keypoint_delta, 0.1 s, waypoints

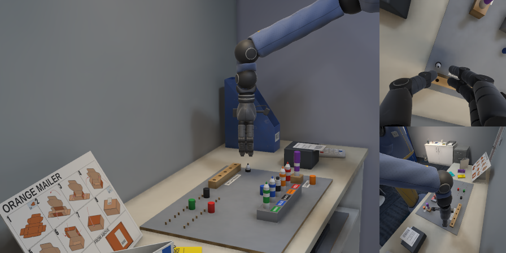R 198 503 1762, 0 100 -6, -17 -6 -98, 24, tips 0 -24 176, 15 23 178, -15 22 178. Base. Camera 603, -1 23 97, 100 3 0

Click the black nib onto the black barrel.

R496520508496501507502501497t500500500i500500500m500501501 B500499500
